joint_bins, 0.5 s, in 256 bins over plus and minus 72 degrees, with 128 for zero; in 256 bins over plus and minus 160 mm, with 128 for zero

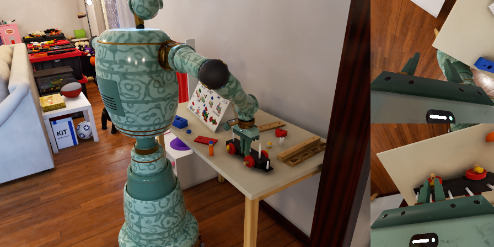R joints 87 116 -125 124 -131 62 13, 161 -501 86, 0 0 -100, 26 97 0, 12. L joints 80 86 -93 130 105 -92 73, 319 373 181, 0 0 -100, 1 -100 0, 62. Torso joints 375. Base. Camera -696 -1092 711, 60 67 -43, 72 -69 -6

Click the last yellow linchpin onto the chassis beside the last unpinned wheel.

130 124 122 124 127 123 132 0 128 128 128 128 128 128 128 143 128 128 128 128
